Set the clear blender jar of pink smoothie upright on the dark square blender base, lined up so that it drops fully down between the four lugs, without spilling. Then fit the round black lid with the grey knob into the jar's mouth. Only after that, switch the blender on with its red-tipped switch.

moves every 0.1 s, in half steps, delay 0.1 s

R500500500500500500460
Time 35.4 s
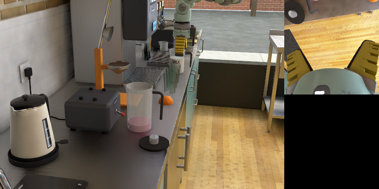C521 R539587601500600500521500598087e579529594

R494502496502496500460
R485506491504492500460e490516499
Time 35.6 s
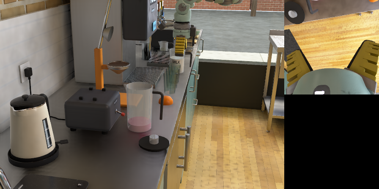C521 R539587601500600500521500598087e579529594

R473510484506484502500
R461516481510476503500
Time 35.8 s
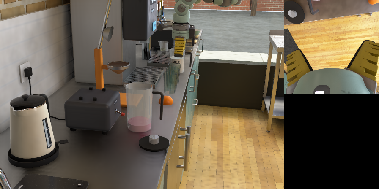C521 R537588600500600502517498598086e578530594

R452518475512470503460
R448520473514466503460
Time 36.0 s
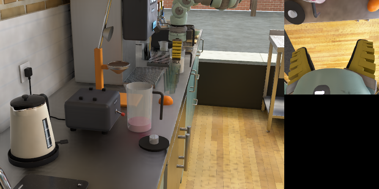C521 R533590597498600506508494599074e575532593

R446520472514466503464
R446522472514466503500
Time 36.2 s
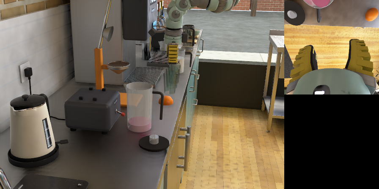C521 R528592595497599511496488599059e571535591

R444520470512466503500
R446522472512464501500
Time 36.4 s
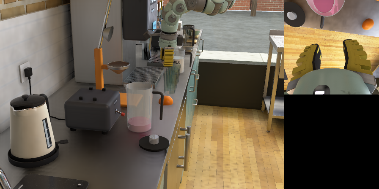C521 R522594592494598516485483597042e566537590

R446520470512464503500
R448522471514466503500
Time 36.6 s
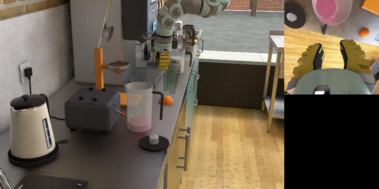C521 R516597589492598520474478594036e561539589

R448518471512468503500
R450518473512470503500
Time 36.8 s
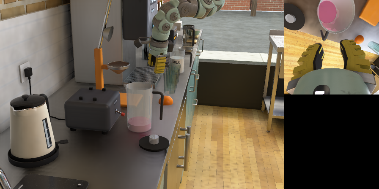C521 R511599586489596525463473589036e556541588

R460514477508474503500
R475510484506480502500
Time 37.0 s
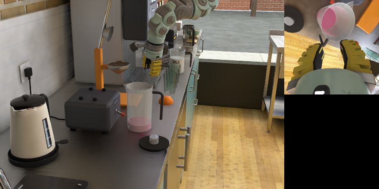C521 R506601584485595528455469584036e551541587

R485504489
R494502494500496500500
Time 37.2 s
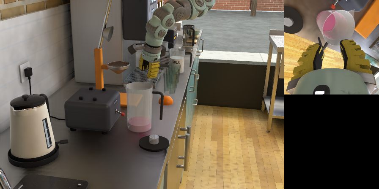C521 R504602583483594529450467580036e548541586

hold
hold
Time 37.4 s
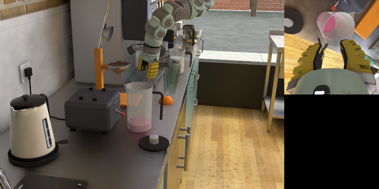C521 R503602582483594529449467580036e547541586

hold
R500502500
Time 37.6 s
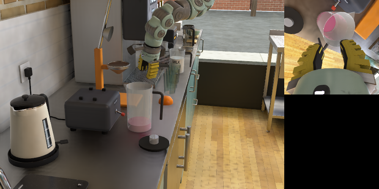C521 R503602582483594528449467580036e547541586

R500512500e502512500
R500528500e502528500
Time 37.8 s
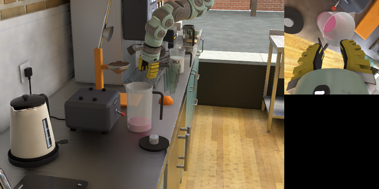C521 R503602582483594528449467580036e547541586

R500544500e500542500
R500550500e500546500
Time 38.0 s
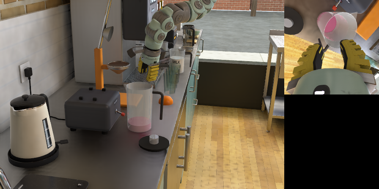C521 R503606582483594528449467580036e547544586

R500546500e502546500
R500534500e504538498
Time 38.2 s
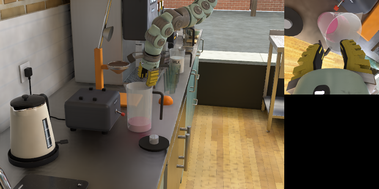C521 R503611582483594528449467580036e547548587

hold
hold
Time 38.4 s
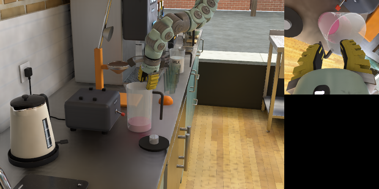C521 R503614582483594528449467580036e547552586

hold
hold
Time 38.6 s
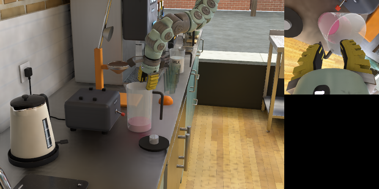C521 R503614582483594528449467580036e547553586

hold
hold
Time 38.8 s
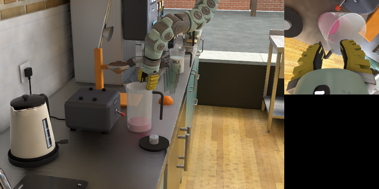C521 R503614582483594528449467580036e547553586

hold
hold
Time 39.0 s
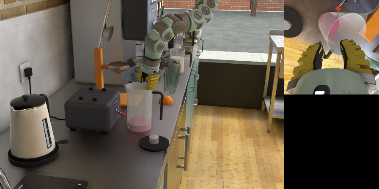C521 R503614582483594528449467580036e547553586

hold
hold
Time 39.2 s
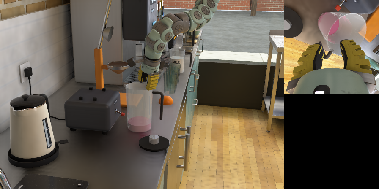C521 R503614582483594528449467580036e547553586

hold
R500504500
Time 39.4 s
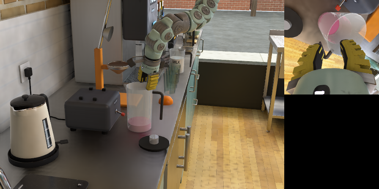C521 R503614582483594528449467580036e547553586

R500516500502500502500
R500532502
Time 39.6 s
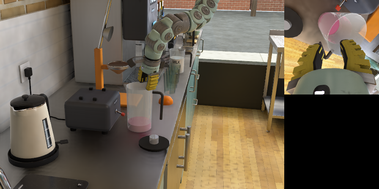C521 R503614582483594528449467580036e547553586

R500548502502500502500
R498554504500500502500
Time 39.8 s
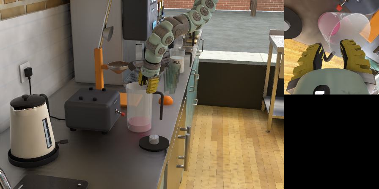C521 R503618582482594529450466579036e546554587

R500556502
R504554500
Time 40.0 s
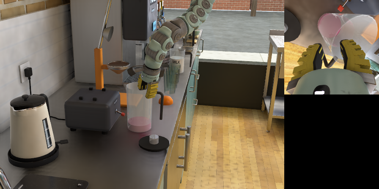C521 R503624583482594530450465579036e543556588

R500544500
R502534500
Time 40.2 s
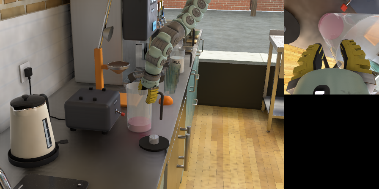C521 R503629583481594530450465579036e540556589

R500518500
R502508498
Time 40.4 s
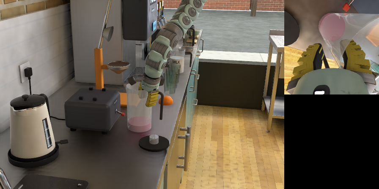C521 R503632583481594530450465579036e536556589

hold
hold
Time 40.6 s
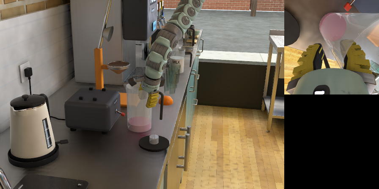C521 R503633583481594529450465579036e535556589

R500500500500500500464
hold
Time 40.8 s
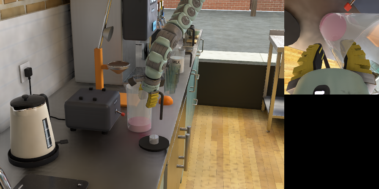C521 R503633583481594529450465579036e535556589

hold
hold
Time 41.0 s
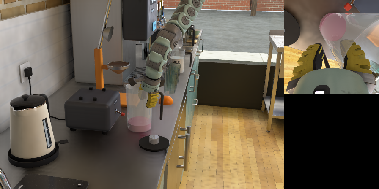C521 R503633583481594529450465579033e535556589

hold
hold
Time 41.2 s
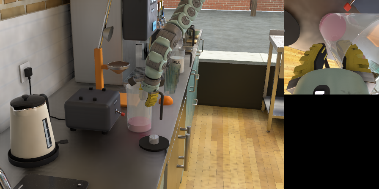C521 R503633583481594529450465579018e535556589

hold
hold
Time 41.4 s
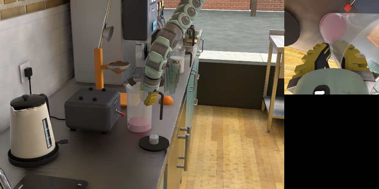C521 R503632583481594529450466579006e535556589

hold
hold
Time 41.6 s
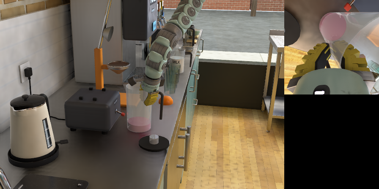C521 R503632583482594529450466579005e535556589

hold
hold
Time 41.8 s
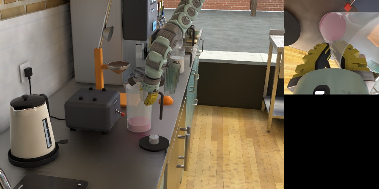C521 R503632583482594529450466579004e535556589

R500498502e494492498
R500486502e494480498
